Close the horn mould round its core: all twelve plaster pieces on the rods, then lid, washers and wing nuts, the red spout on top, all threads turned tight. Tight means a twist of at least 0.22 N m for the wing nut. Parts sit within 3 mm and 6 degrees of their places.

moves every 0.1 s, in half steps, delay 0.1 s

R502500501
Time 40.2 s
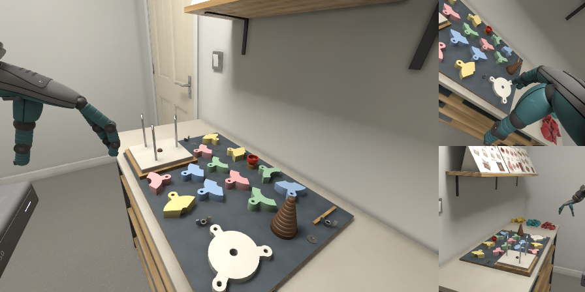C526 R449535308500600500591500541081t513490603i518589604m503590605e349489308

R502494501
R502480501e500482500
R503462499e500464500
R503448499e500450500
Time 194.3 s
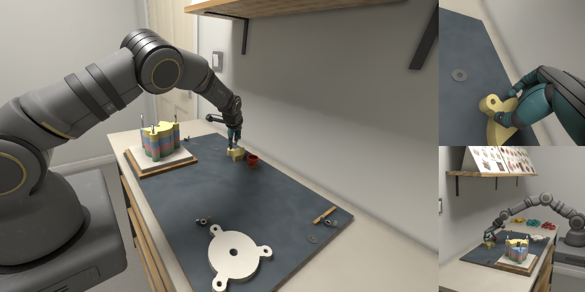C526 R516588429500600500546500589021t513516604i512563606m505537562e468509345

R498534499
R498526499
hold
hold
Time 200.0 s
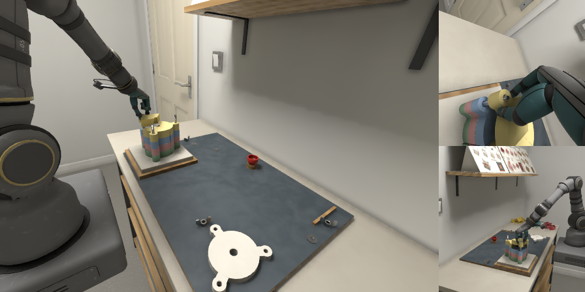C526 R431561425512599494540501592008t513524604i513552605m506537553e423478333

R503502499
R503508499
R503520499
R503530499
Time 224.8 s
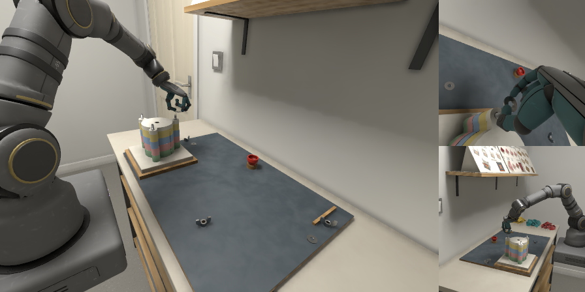C526 R461557429500600500600500491010t514523591i515553592m506537553e426490353

hold
hold
hold
R502502501504500500500
R500504500509500499500
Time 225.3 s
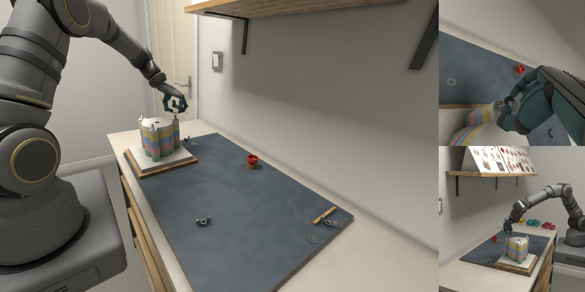C526 R460558428500600500600500491010t514523591i515553592m506537553e425489353

R501506498509500499500
R501506498506500500500
R501504498504500500500
hold
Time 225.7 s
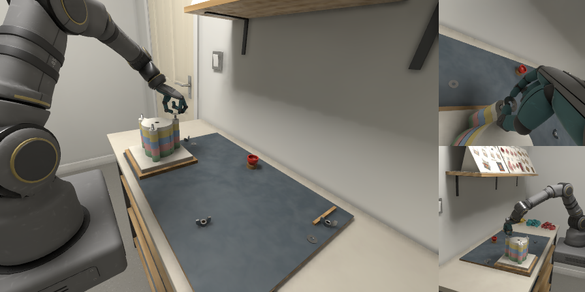C526 R460559429501600504600500490010t514523591i515553592m506537553e425488352

hold
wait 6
R502500501
hold
R503498499
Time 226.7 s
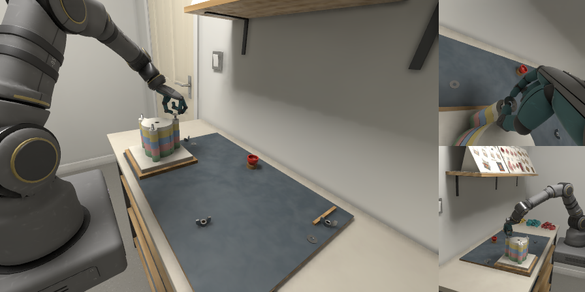C526 R459560429501600506600499490010t514523591i515553592m506537553e425488352

hold
hold
R503500499
hold
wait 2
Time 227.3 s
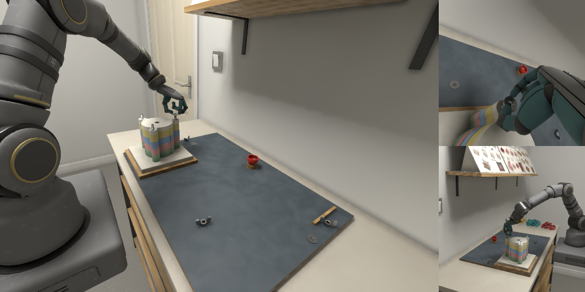C526 R460560429501600506600499490010t514523591i515553592m506537553e425488352

hold
R503502499
hold
R501504496
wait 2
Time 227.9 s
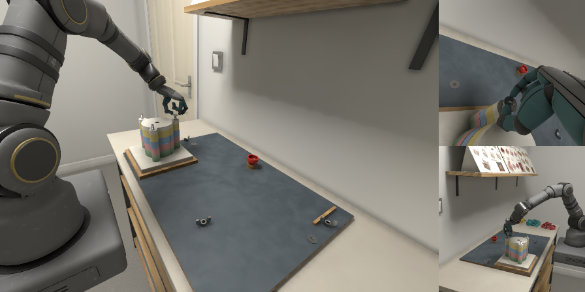C526 R460560429501600506600499490010t514523591i515553592m506537553e425488352

hold
R503500499
R503504499
R503508499
R503512499
R501514498
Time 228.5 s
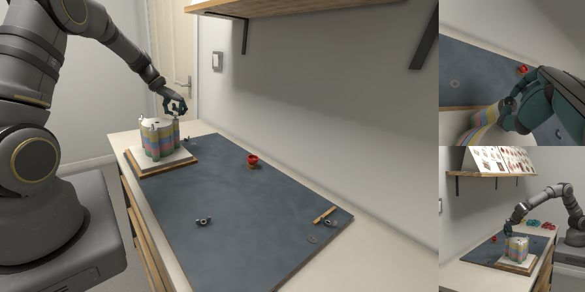C526 R460561429501600506600499490010t514523591i515553592m506537553e425489352

R501514498
R503510499
R503506499
hold
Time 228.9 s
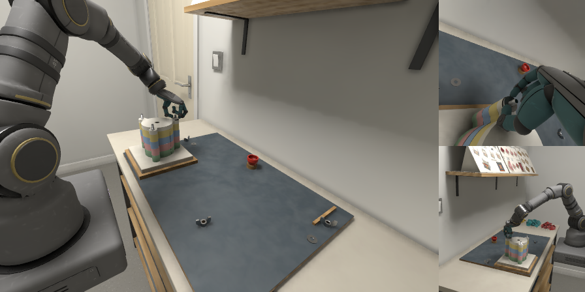C526 R459563429501600506600499491010t514523591i515553592m506537553e425489353

hold
hold
Rt501505498i501495498
Rt500502499i500498499
Rt500499500i500501500
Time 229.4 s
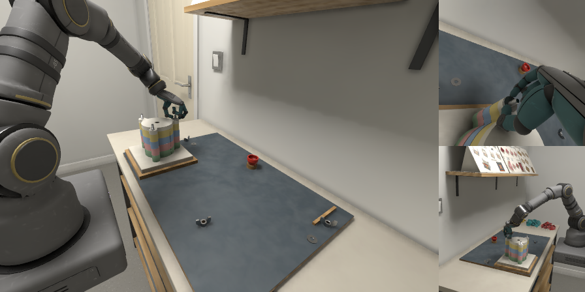C526 R460564429501600506600499490010t515523591i515553592m506537553e425489353

Rt500498500i500502500
Rt500497500i500503500
Rt499494500i499507500m500499503
Rt499494501i499508500m500499506
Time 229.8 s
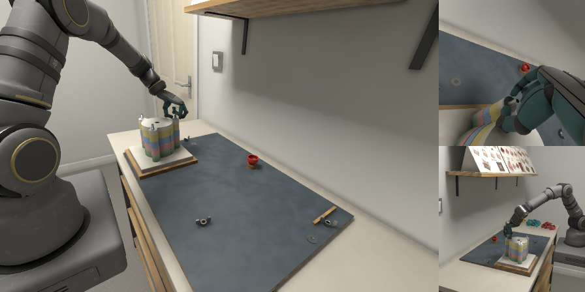C526 R460564429501600506600499490013t514521591i515556592m506537553e425489353

Rt499496500m500499506
Rm500500505
Rm500500504
hold
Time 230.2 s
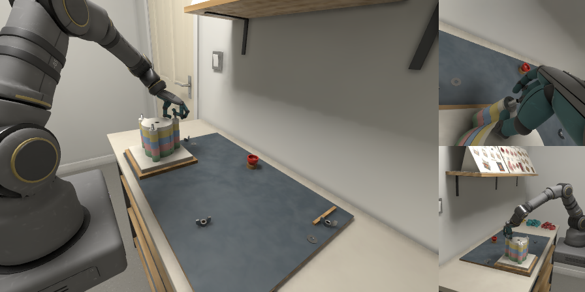C526 R460564429501600506600499490021t514516591i514563592m506536560e425489353

R503490499
R503478499
R503456499
R503438497
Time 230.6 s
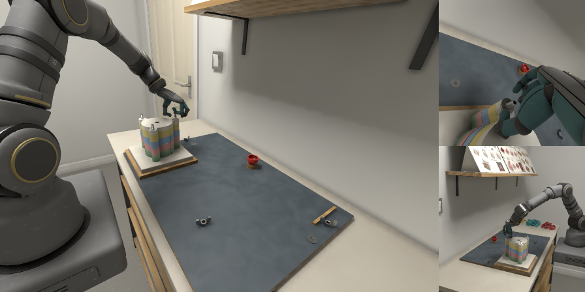C526 R460562429501600506600499491021t513516591i514563592m506536562e425489352

R514428486
R530430473
R555448450
R577470433
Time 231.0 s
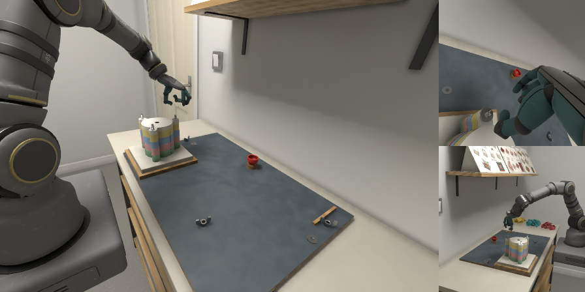C526 R463549426501600506600499491021t513516591i514563592m506536562e425486348

R599494420
R616510416
R626522417497500501500
R630528421
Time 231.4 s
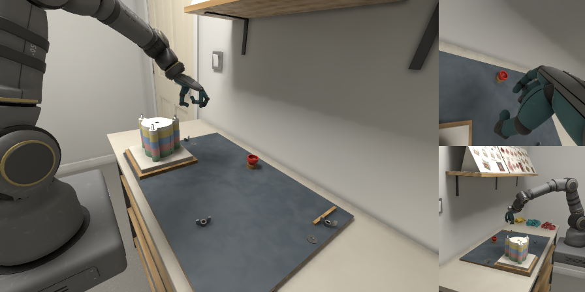C526 R481548412501600506600500491021t513516591i514563592m506536562e428481338

R628534422
R625538419
R619540413
R615542407498500499500
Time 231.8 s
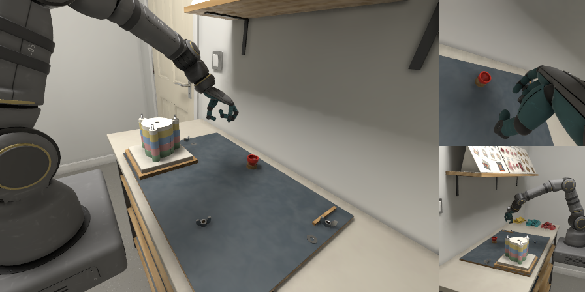C526 R504555397500600505600500491021t513516591i514563592m506536562e433481336

R607546399
R600550395
R592552387498502499500
R583556384
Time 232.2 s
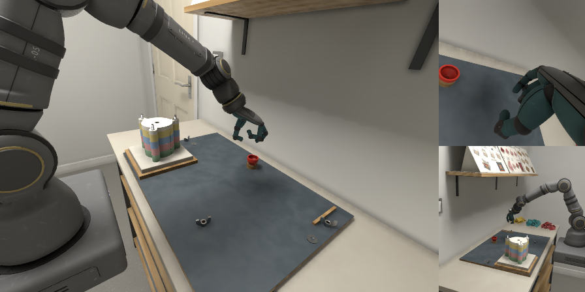C526 R524564378500600504600500491021t513516591i514563592m506536562e440482335

R577558382
R573562382498500499500
R571566381
R572568384498500499500
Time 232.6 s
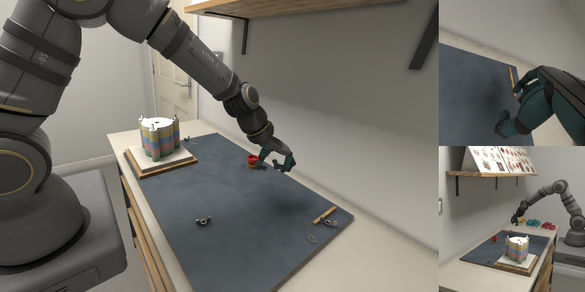C526 R538575356500600502600500490021t513516591i514563592m506536562e449485333

R575568392498500499500
R576568401
R567564420498500499500
R552558441498500499500
